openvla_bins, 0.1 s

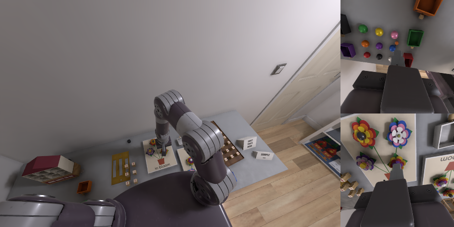R -43 243 835, 1 65 76, 96 -21 17, 0. L -534 495 568, -1 64 77, 96 -22 19, 0. Base. Head -17 50. Camera 867, 0 -65 -76

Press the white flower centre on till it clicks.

128 129 129 128 128 128 0 128 128 128 128 128 128 0 128 128 128 128 128
